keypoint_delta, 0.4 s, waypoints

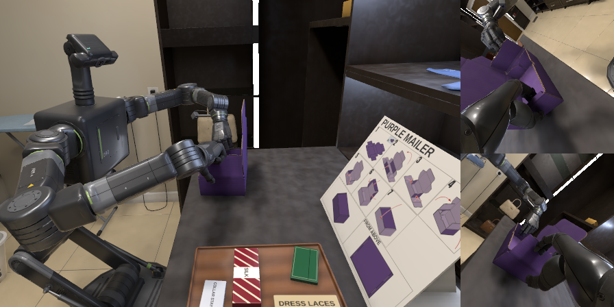R -65 368 762, 26 85 46, 9 -50 86, 53, tips 15 13 125, 24 81 125, 6 81 125, -10 41 66, -21 39 60. L -46 446 1031, 20 98 -5, 9 3 100, 4, tips 15 -38 123, 23 -57 124, 6 -57 124, -10 -43 56, -22 -42 51. Base. Camera 484, -2 39 92, 100 4 0

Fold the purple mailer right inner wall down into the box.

R504508539501497504500502496t500500500i500500500m500500500r500500499l500500500 L500501500500500495501500504t502485494i499507497m499511494r500500500l501500500 B500500501
